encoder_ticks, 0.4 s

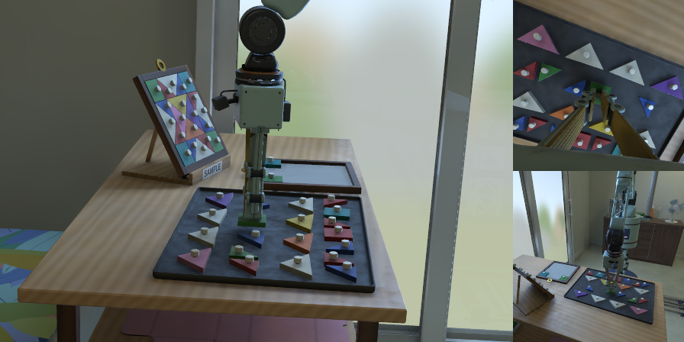R joints -5 63 83 0 33 -5, 929 79 818, 1 0 -100, 17 -98 0, 13. Torso joints 242. Camera 863 1669 1293, 4 -97 -25, -100 -5 4
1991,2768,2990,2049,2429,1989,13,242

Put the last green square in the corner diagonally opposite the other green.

2025,2734,3030,2050,2427,1954,9,242
